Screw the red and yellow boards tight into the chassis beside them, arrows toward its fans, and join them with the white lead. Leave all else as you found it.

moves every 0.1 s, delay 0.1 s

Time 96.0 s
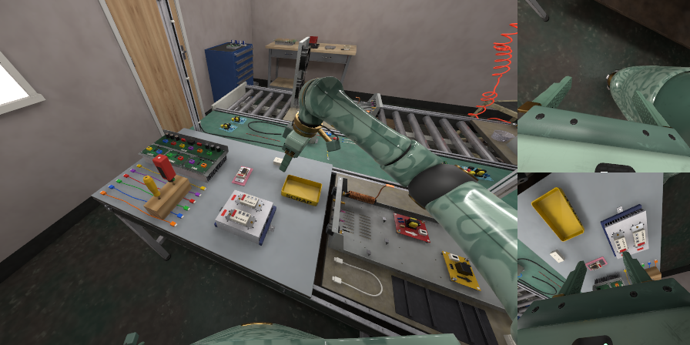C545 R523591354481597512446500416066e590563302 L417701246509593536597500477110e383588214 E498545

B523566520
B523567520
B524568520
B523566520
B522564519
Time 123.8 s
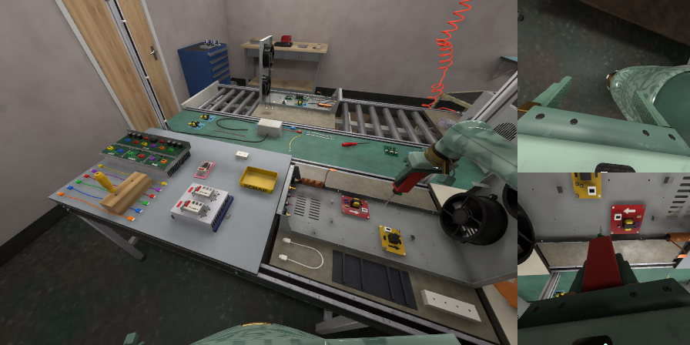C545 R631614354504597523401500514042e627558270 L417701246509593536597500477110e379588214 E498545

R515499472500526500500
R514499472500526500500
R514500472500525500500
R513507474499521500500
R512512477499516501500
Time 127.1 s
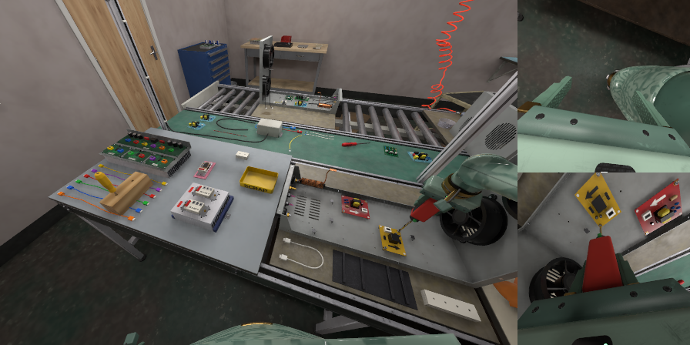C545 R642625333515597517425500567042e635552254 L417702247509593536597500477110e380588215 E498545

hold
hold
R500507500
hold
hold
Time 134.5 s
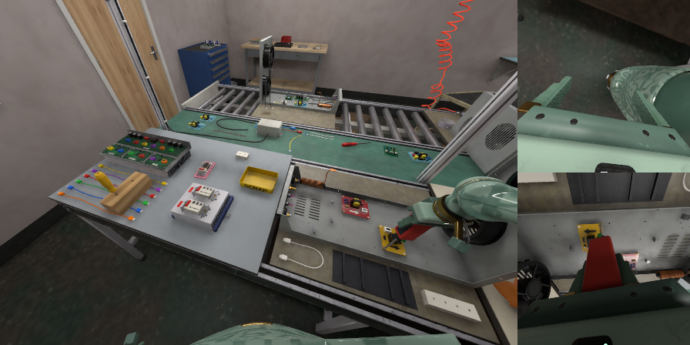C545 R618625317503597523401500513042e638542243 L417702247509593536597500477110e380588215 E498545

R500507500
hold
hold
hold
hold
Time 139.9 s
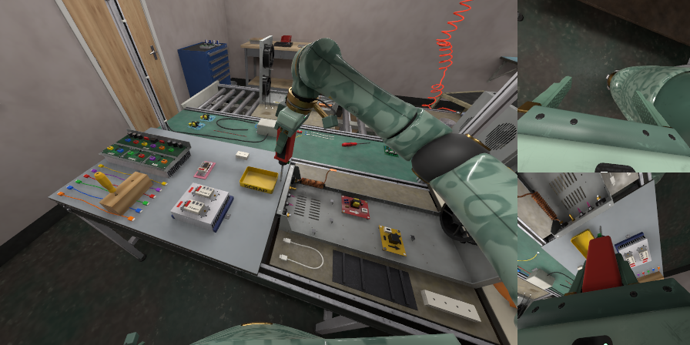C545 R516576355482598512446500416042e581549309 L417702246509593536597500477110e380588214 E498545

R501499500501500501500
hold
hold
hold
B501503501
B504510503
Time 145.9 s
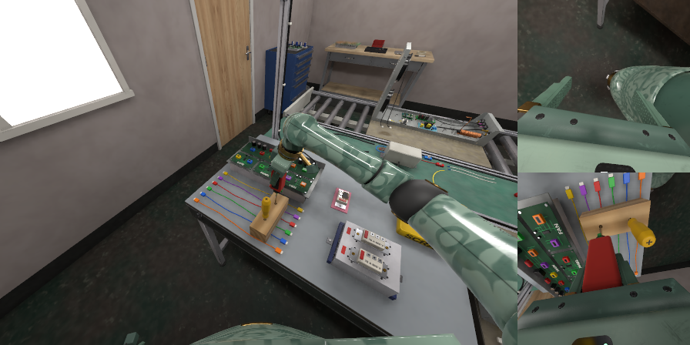C545 R515612355481597512447500415042e580572302 L417702246509593536597500477110e380588214 E498545

R500521500
R500528501
R500519501
R500514499
R500511499
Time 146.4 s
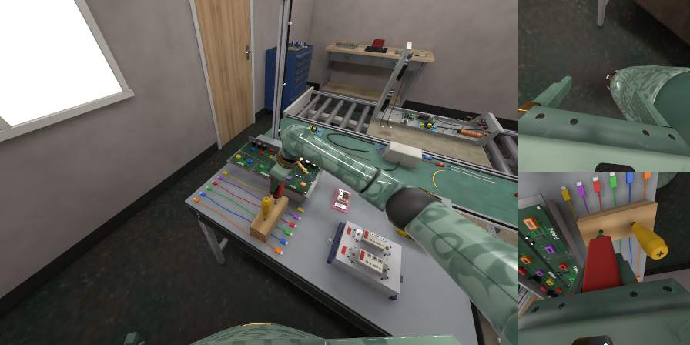C545 R515621355481598512447500415042e579576300 L417702246509593536597500477110e380588214 E498545

R500508500
R500504500
R500500499
hold
hold
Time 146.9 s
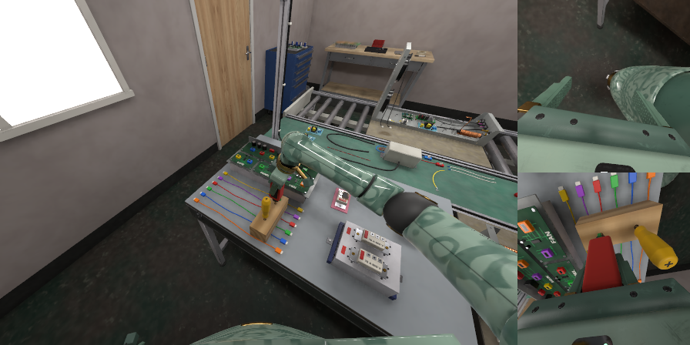C545 R515625355481597512447501415042e579578299 L417702246509593536597500477110e380588214 E498545

R500500500500500501524
hold
R501500500500500500500
hold
hold
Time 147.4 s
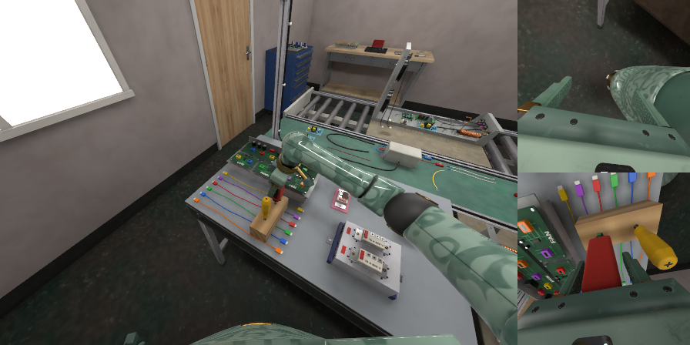C545 R515625355481597512447500415066e579579299 L417702246509593536597500477110e380588214 E498545

R500500499
hold
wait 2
R500483500
R500465500
R500454500
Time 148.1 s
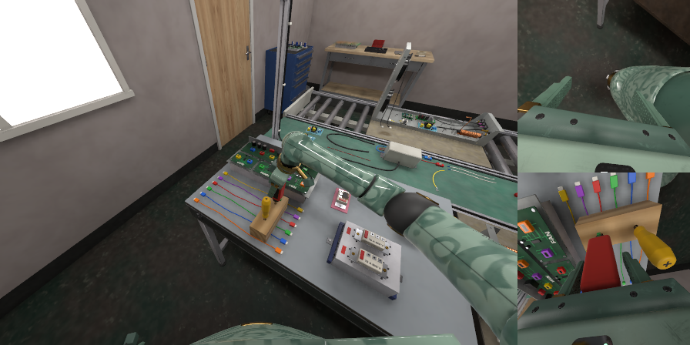C545 R515623355481597512447500415066e579577300 L417702246509593536597500477110e380588214 E498545

R500453497
R501457486
R501465473
R502478461
R502490456e519497494
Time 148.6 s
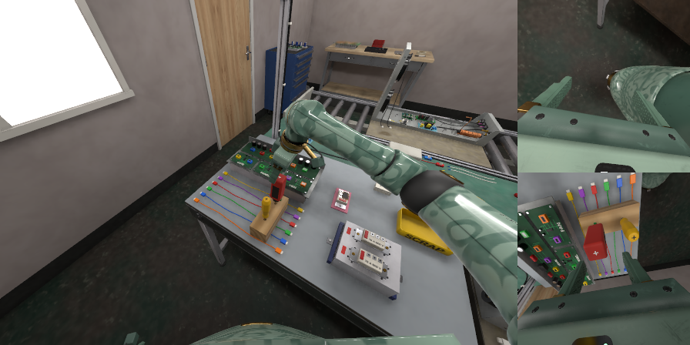C545 R515600349481597513447501415066e584566303 L417702246509593536597500477110e380588214 E498545

R502497466e512501495
R501500481
R500501492
hold
hold
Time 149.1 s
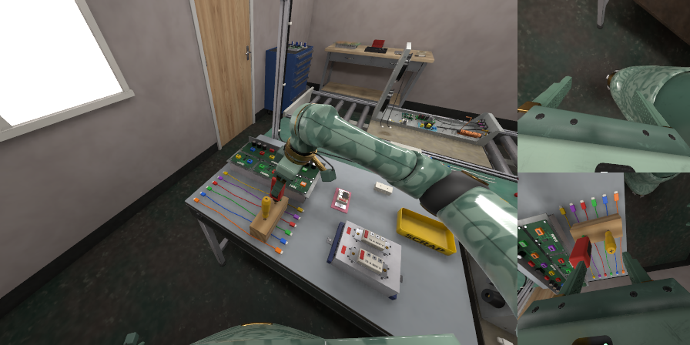C545 R516597335480597513447500415066e591565301 L417702246509593536597500477110e380588214 E498545

hold
B500499499
B499497498
B498493497
B498489495
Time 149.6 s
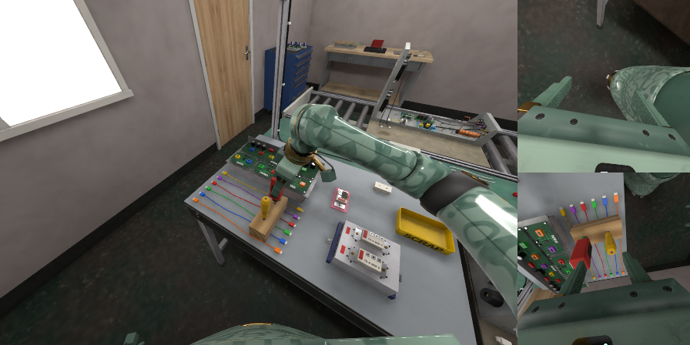C545 R516597335481597512447500415066e590565301 L417702246509593536597500477110e380588214 E498545

B497485493
B496482491
B496478489
B495475487
B494471486
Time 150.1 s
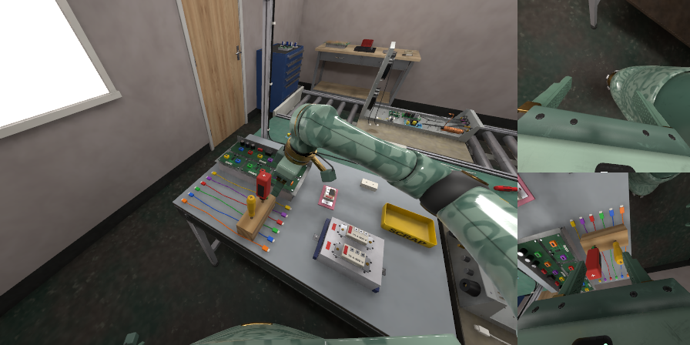C545 R516597335481597512447500415066e589565302 L417702247509593536597500477110e379588214 E498545

B493468484
B492465483
B492462481
B491459480
B491457478
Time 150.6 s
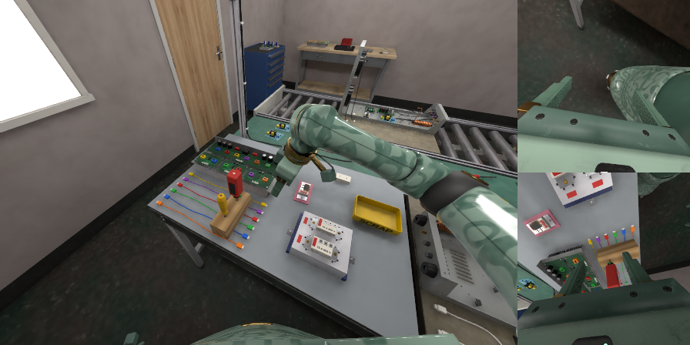C545 R516597335481597512447500415066e588565302 L417702247509593536597500477110e378588214 E498545

B490454477
B490452476
B489451476
B488449474
B488447474
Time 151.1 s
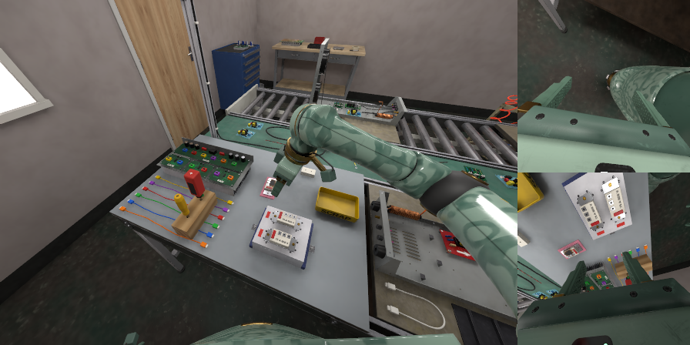C545 R516597335480597512447500415066e587565303 L417702246509593536597500477110e377588213 E498545

B488446473
B488445473
B487444472
B487444472
B487444471
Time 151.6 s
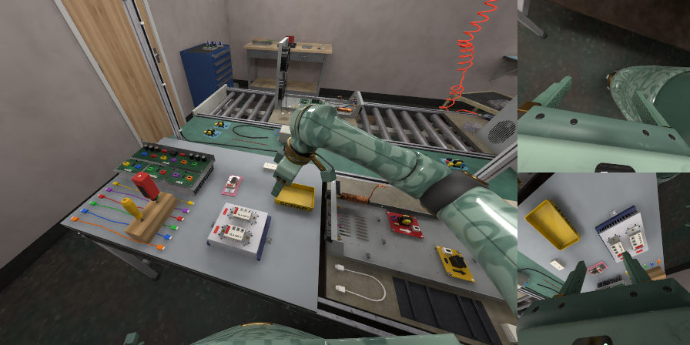C545 R516597335480597512447500415066e587565303 L417702246509593536597500477110e377588213 E498545

B488443471
B488444472
B488444473
B487445473
B487446473
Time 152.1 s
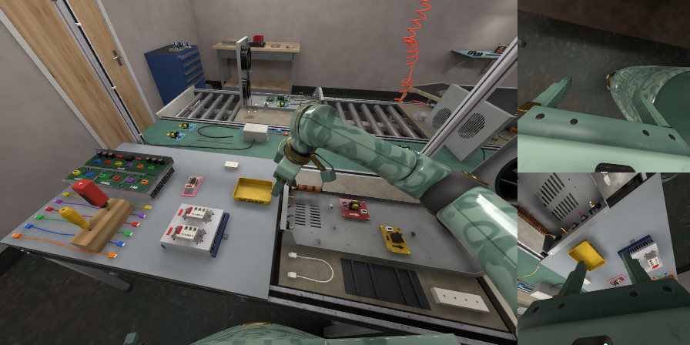C545 R516597335480597512447500415066e587565303 L417702246509593536597500477110e377588213 E498545

B488447473
B489448474
B489450475
B490452476
B490454477
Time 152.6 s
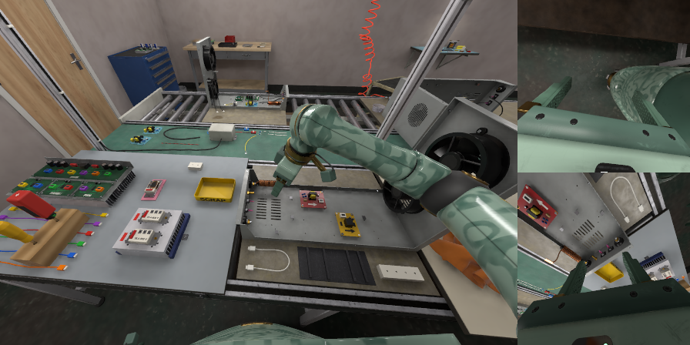C545 R516597335480597512447500415066e587565302 L417702246509593536597500477110e377588213 E498545

B490457479
B491460480
B492462481
B493465482
B493468484
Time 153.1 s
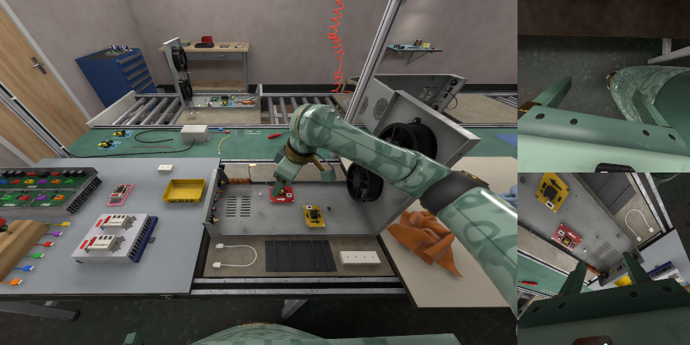C545 R516597335480597512447500415066e588565302 L417702246509593536597500477110e378588214 E498545

B494471486
B495474487
B495478489
B496482491
B497485493
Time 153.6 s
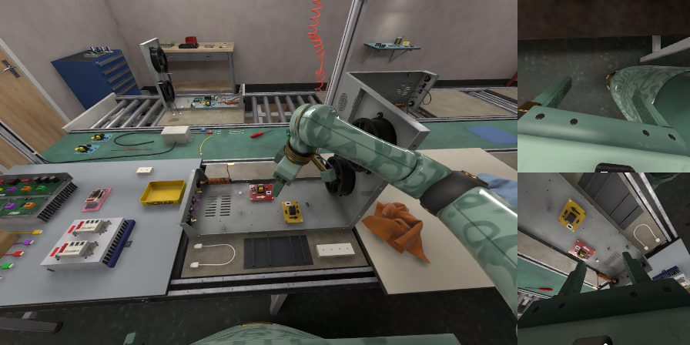C545 R516597335480597512447500415066e589565302 L417701246509593536597500477110e378588214 E498545

B498489494
B499493496
B499496498
hold
hold
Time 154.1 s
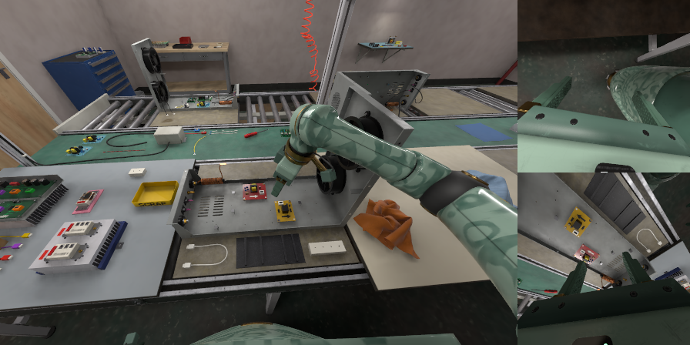C545 R516597335480597512447500415066e590565301 L417702246509593536597500477110e379588214 E498545

hold
hold
hold
hold
R488509494500497501466
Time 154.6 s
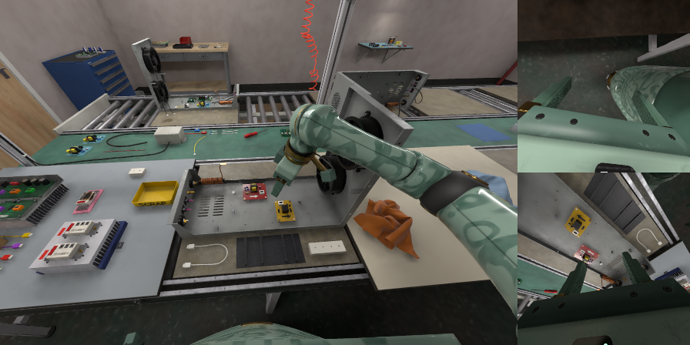C545 R516597335480597512447500415066e590565301 L417702246509593536597500477110e380588214 E498545

R474519489500494503500
R465525485500492504500
R462527484501491504500
R460529483501490504500
R460529482500490504500e471530491
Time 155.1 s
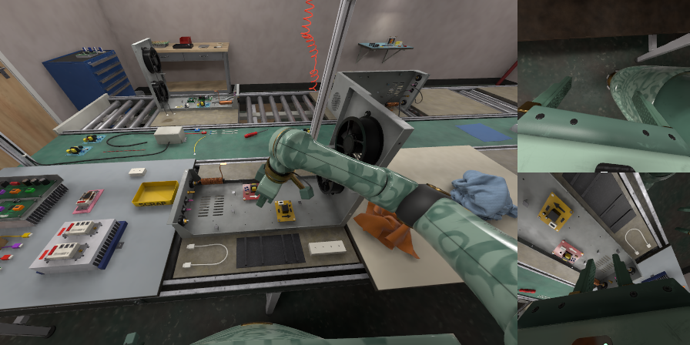C545 R500609328474596510459498409032e582574301 L417702246509593536597500477110e380588214 E498545

R460529482500491505500e471529489
R460529483501491505500e472526488
R460529483501490505500
R460529482501490505500
R460529482502491505500
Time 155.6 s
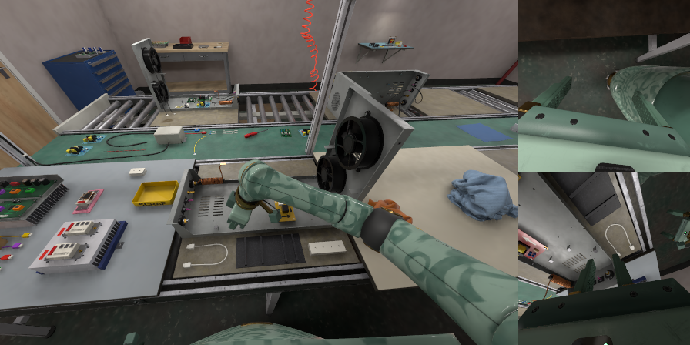C545 R478625319465594504477496403032e566587295 L417701246509593536597500477110e380588214 E498545

R460529483502491505500
R460529483502491505500
R460529483502491505500
R460529483502491506500
R461529483502491506500
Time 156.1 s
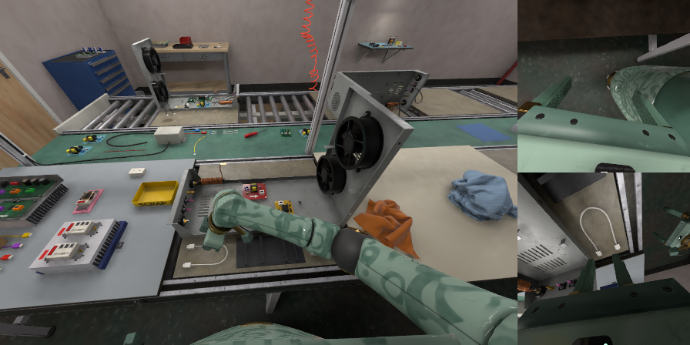C545 R456641310457590500494497400032e551595288 L417701246509593536597500477110e380588214 E498545

R464527484502492505500
R467524485502493504500
R477517490502495503500
R488510495501497502500
R496504498
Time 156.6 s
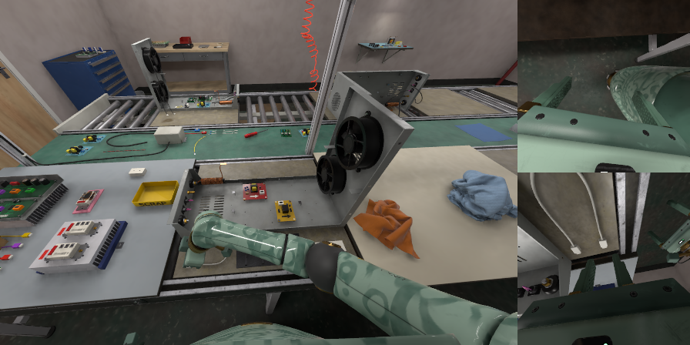C545 R440653302451587497507500400032e536597281 L417702246509593536597500477110e380588214 E498545

hold
R500499500
hold
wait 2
R499504500500500505500
R498509500499500509500
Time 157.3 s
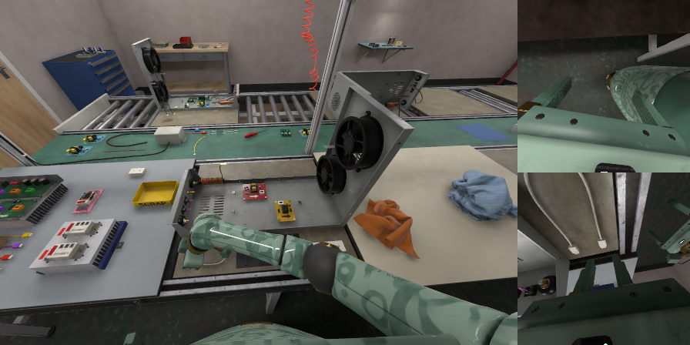C545 R439653302450587496508500400032e535597280 L417701246509593536597500477110e380588214 E498545

R498513500499500513500
R497514499499500515500
R497514499499500514500
R498513500499501512500
R499513500500501508500
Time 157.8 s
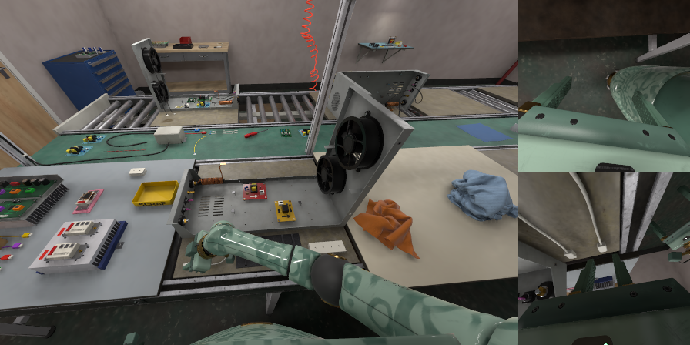C545 R438661302431572494508500400032e539603274 L417701246509593536597500477110e380588214 E498545

R500512500
R500509500500500501500
R500507500
hold
hold
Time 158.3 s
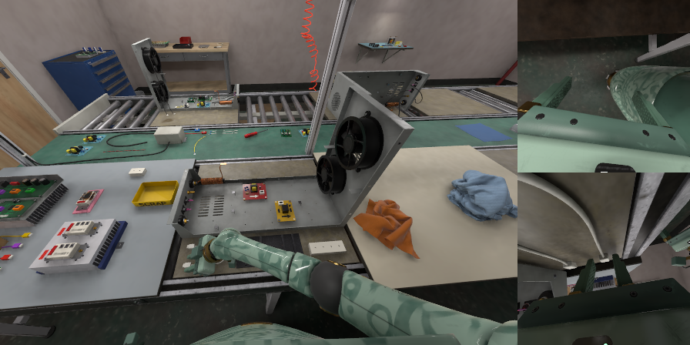C545 R438666302427568495507500400032e538604273 L417701246509593536597500477110e380588214 E498545

R500500499
hold
R500500500500500500468
hold
hold
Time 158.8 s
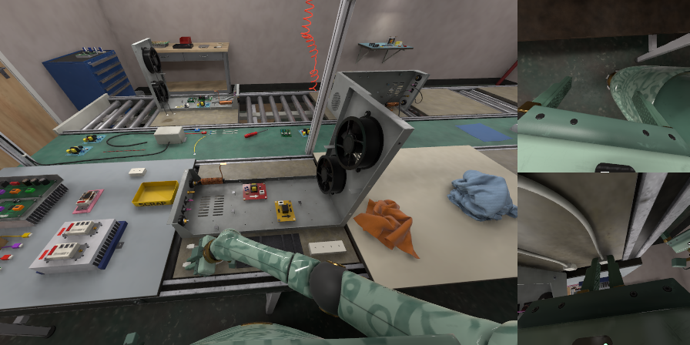C545 R437666302427568495507500400015e538604273 L417701246509593536597500477110e380588214 E498545

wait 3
R501487499 L500500500500500500460
R501475499 L500500500500500500460
R503469501502498499500 L500499500500500500460
R506467502505496499500 L500499500500500500462
R512466503512492498500
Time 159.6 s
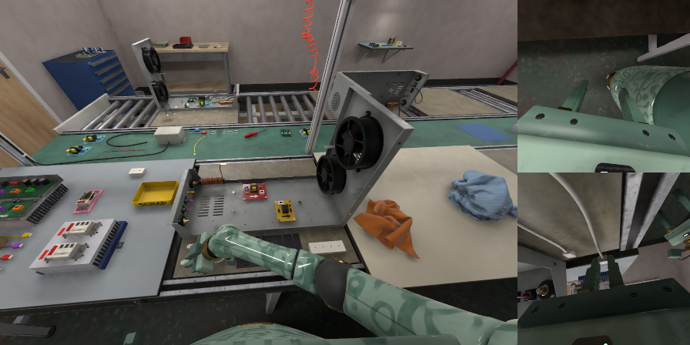C545 R438656302428569495509502400015e544604276 L417701247509593536597500477041e380588214 E498545

R518466504518488497500 L502497500500500499500
R521466504521485497500 L512482501497499492500
R523466505522484497500 L522465502493499485500
R523466506523483496500 L530452504491499479500
R523465507523483496500 L535445506491498476500
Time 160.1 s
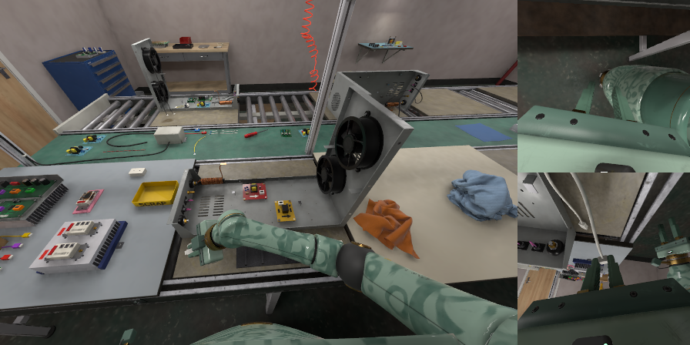C545 R449637304432573504533535412015e557599285 L423692247522593530596484479032e372579219 E498545

R523465507523484496500 L537441508491498475500
R523466507524484496500 L537440510492498475500
R525468510524483495500 L537441513493498476500
R527471514523482493500 L536442516495499478500
R528476519523481492500 L536442521497499480500
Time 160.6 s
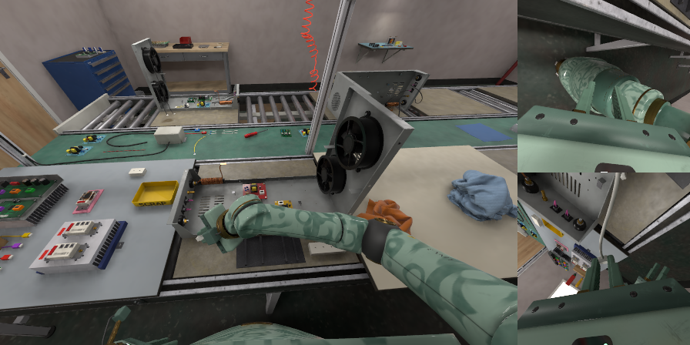C545 R460621308435574515556561443015e567591293 L440664251555581519583446489032e365565228 E498545

R529481523523482491500 L535445524498499481500
R530485526522483491500 L534448528499498483500
R529489527520484490500 L532451531500498486500
R529491528520484490500 L533454535500499488500
R530490529520484490500 L533457539501500491500
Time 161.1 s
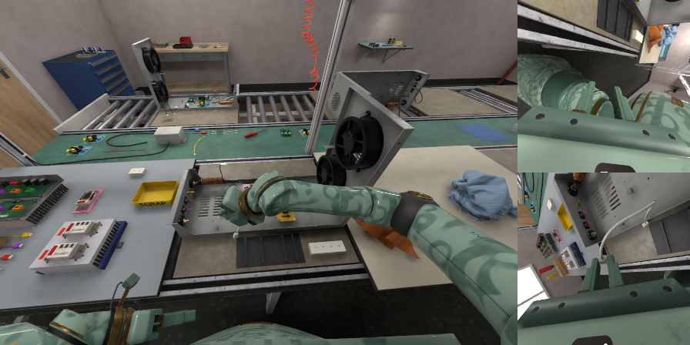C545 R477611322441577526579561497015e582575300 L460634267578559520561421494032e364557242 E498545

R530490530520484490500 L532462544503500494500e508503532
R530490530520483490500 L531466547504501496500e511506534
R528490528519484490500 L530472550506503499500e516502544
R527491526518485490500 L529478553507505503500e521493554
R526493524517487491500 L526484556509508508500
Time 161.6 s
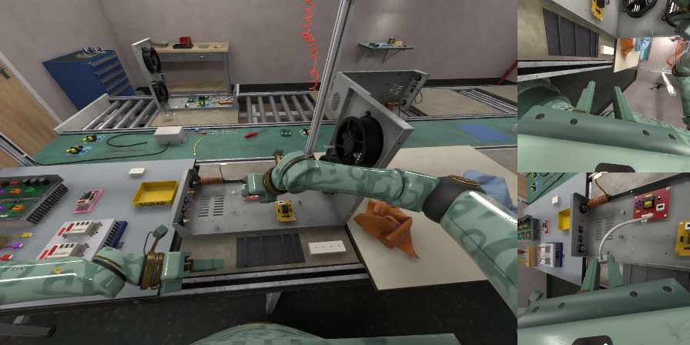C545 R491606337446576536583542537015e592567300 L475618289583552521555417489032e368558259 E498545

R524495521515488491500 L523490557512510512500
R522496518513489492500 L515494560517511519500
R520498515512490492500 L506497561522511525500
R519498513511491492500 L494495558528508527500
R518499512510492492500 L485491553534503527500
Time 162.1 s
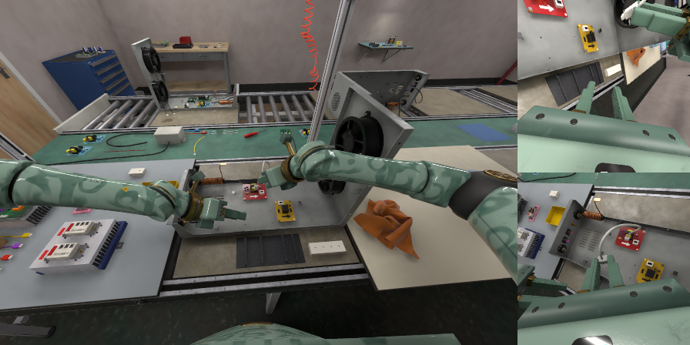C545 R505604348449574545575512564015e601560297 L484614324566571524572448454032e391536291 E498545

R513499509507494494500 L480487544535499523500
R509499506505496496500 L481485535532497517500
L488489520520497510500
R502500501501499500500 L495495507508498503500
hold
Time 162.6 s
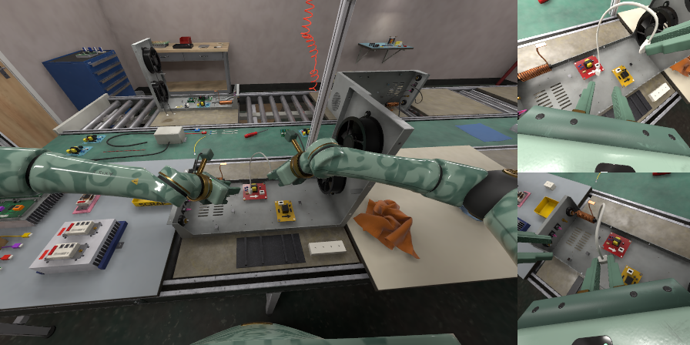C545 R511603352451573548570500571015e603559296 L477608342543569558581499441032e391540291 E498545

hold
hold
hold
hold
L501499499
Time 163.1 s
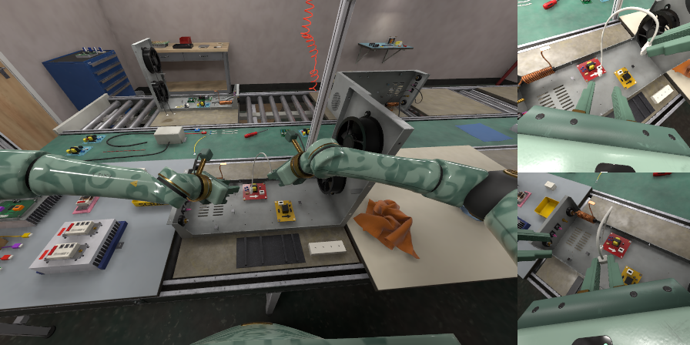C545 R511604352451573548570500571015e603559296 L477608342543568559581500441032e390541291 E498545

hold
hold
hold
hold
R500503499e500505500 L500503499e499505500
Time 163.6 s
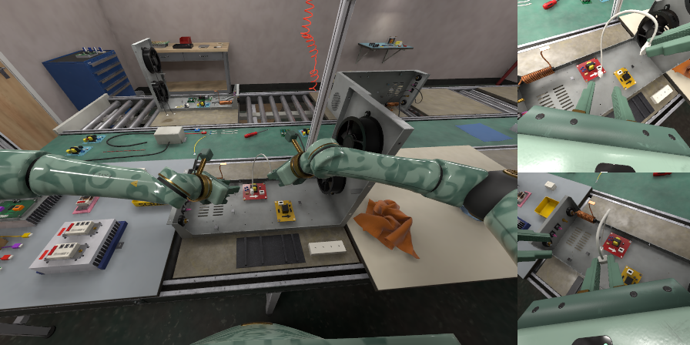C545 R511604352451573548570500571015e603559296 L477608342543568559581500441032e390541291 E498545

R500510500e500511501 L499511499e498514500
R500519500e500517503 L499519500e498522501
R500525500e501521503 L500525501e498527503
R500526500e501523503 L500526500e498529503
R500521500e501521504 L500521499e498526502
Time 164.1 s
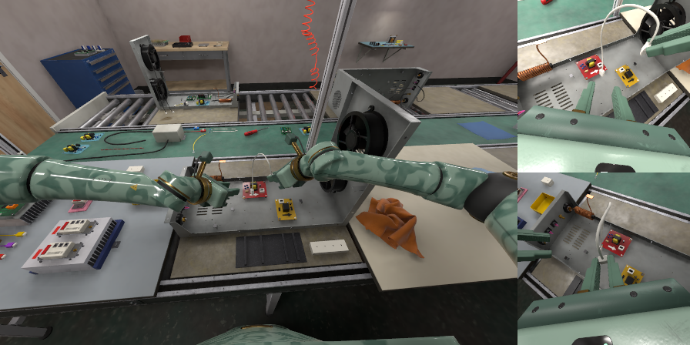C545 R511605351451573548570500571015e604560295 L477610340543568559581500441032e390543290 E498545

R500519499e501520504 L500519499e497524503
R500520499e501521504 L500520500e497525503
R500520500499500500500e501521504 L500520500e497526502
R500518500e501519504 L500519500e497525502
R500513499e502516505 L500514499e496522502
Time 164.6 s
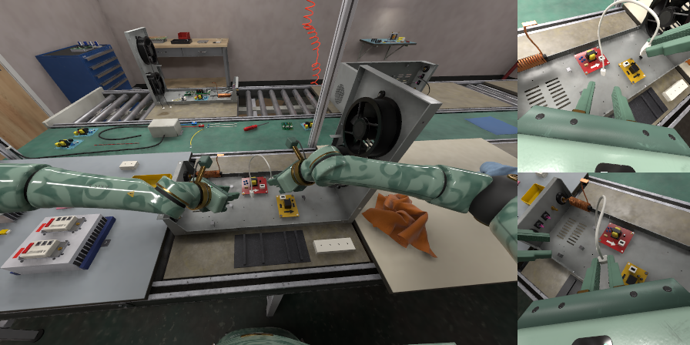C545 R511606347451573547570501571015e605560294 L477610337543568559581500441032e389546288 E498545

R500506498501500500500e502510504 Le496516501
hold
hold
hold
hold
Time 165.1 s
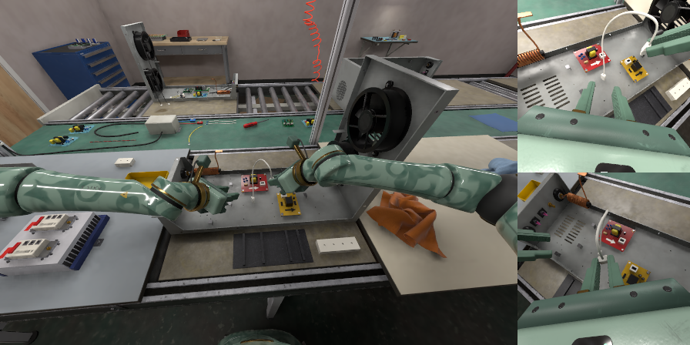C545 R511603345451573548570500571015e605559293 L477607335543568559581500441032e387546287 E498545

R500507493
R500514484
R500517480
R500517480
R500518480500499500500
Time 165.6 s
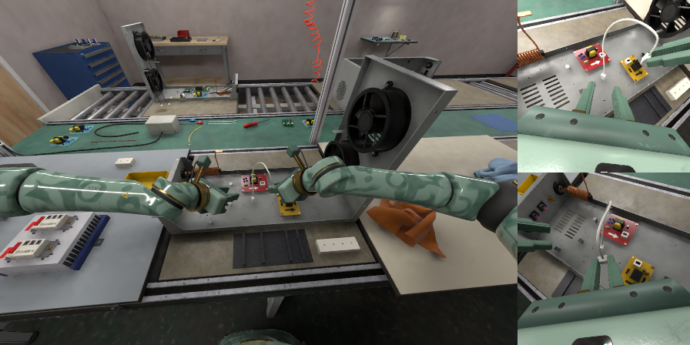C545 R511608340451573548570500571015e606562291 L477608335543568559581500441032e387547287 E498545

R500517481
R500513485
R500508490
hold
hold
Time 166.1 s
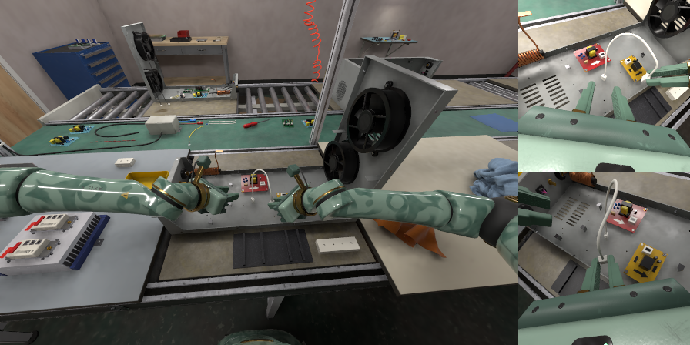C545 R511616332451573547569500572015e608567288 L477608335543568559581500441032e387547287 E498545

R500500499
hold
hold
hold
hold
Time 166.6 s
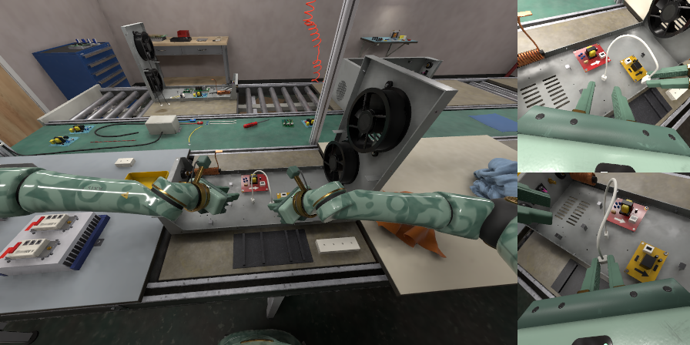C545 R511616331451573547569500572015e608568287 L477608335543568559581500441032e387547287 E498545

hold
hold
hold
hold
hold
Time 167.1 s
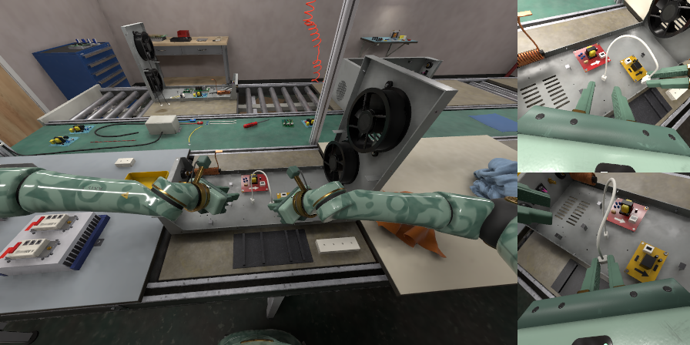C545 R511616331451573547569500572015e608568287 L477608335543568559581500441032e388547287 E498545

L505512506496505503500
L510525513493510506500
L515534518490514507500
L516539518489516508500
L515535518490516507500e548482527
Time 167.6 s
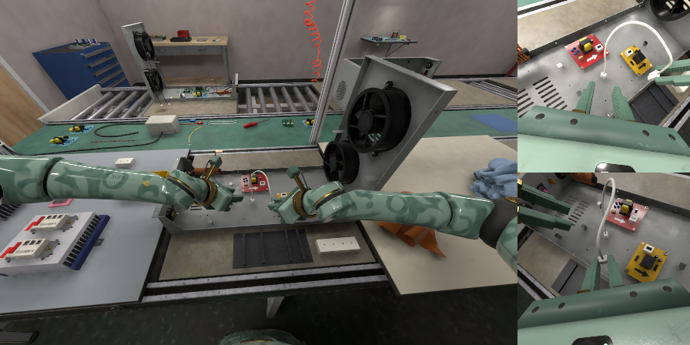C545 R511616331451573547569500572015e608568287 L481618339545576546573499431032e395543293 E498545

L512529517492513506500e542491520
L508518512495509504500e526503511
L504510506497505502500
L501504502
hold
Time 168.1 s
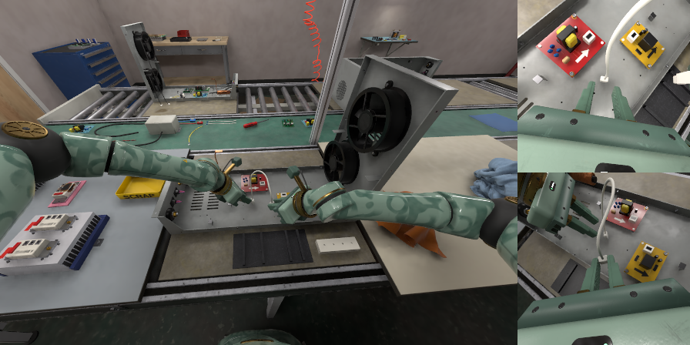C545 R511616331451573547569500572015e608568287 L486631347545586526557494418032e413541302 E498545

hold
hold
hold
L504508500500497500500e504509501
L508516501500495500500e506519501
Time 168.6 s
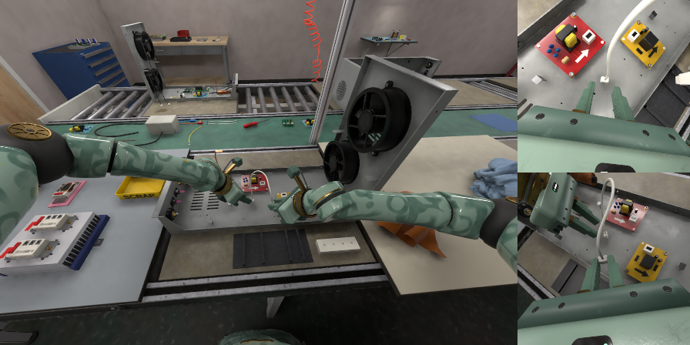C545 R511616331451573547569500572015e608568287 L486632347545586525557494418032e413541302 E498545

R500500500 L509517502501495500500
L506513503
L505509503
L504507501
hold
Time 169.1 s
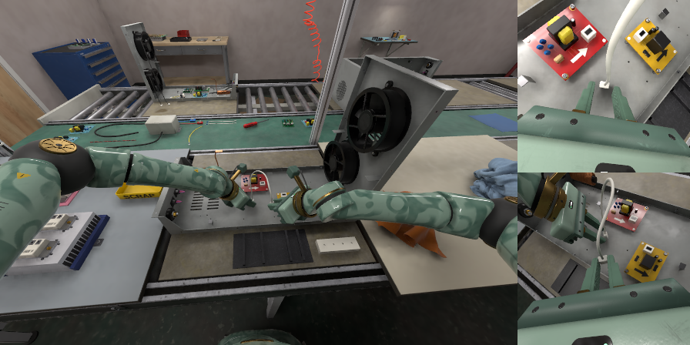C545 R511616331451573547569500572015e608568287 L490639348543586529562495422032e417549303 E498545

L500500500
hold
hold
L500500500500500500468
hold
hold
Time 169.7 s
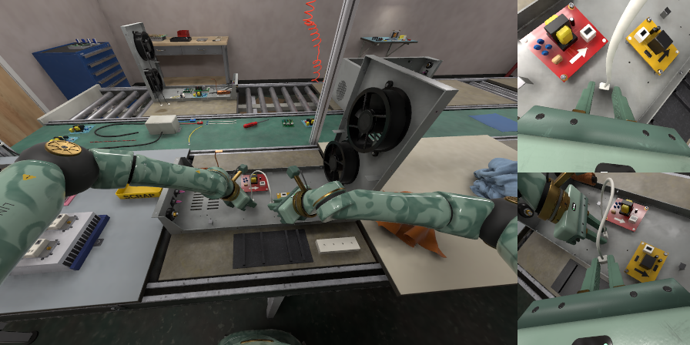C545 R511616331451573547569500572015e608568287 L490640349543586529562495422023e418549303 E498545

hold
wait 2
R505503506499507499500 L500487500500499500500
R511508513499516499500 L500476502501496500500
R516511519499522499500 L500475509505488498500
R519513521499526499500 L500482516509481495500
